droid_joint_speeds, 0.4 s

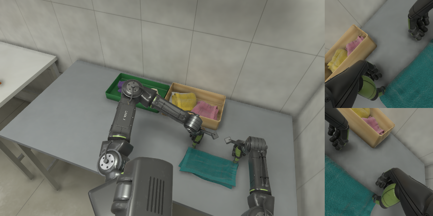R joints 88 -5 -85 45 85 -67 5, 586 99 33, -18 -12 -98, 68 70 -21, 27, tips 15 26 124, 21 68 125, 4 68 125, -13 67 122, -28 70 109. L joints 114 54 -121 115 73 -72 92, 465 257 31, -19 -13 -97, -86 -46 23, 26, tips 15 -26 124, 21 -67 125, 4 -67 125, -13 -68 121, -28 -70 109. Torso joints 292. Base. Camera -8 -174 972, 35 57 -74, 87 -49 3

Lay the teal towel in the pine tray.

[0.09, 0.16, 0.01, 0.30, -0.08, 0.26, 0.16, 0.72, 0.000, 0.000, 0.000, 0.000, 0.000, 0.000, 0.000, 0.000, 0.000, 0.000, 0.000, 0.000, 0.000, 0.000, 0.000, 0.14, 0.00, 0.03, 0.10, -0.24, -0.17, 0.09, 0.72, 0.000, 0.000, 0.000, 0.000, 0.000, 0.000, 0.000, 0.000, 0.000, 0.000, 0.000, 0.000, 0.000, 0.000, 0.000, 0.001, 0.000, 0.000, 0.000]
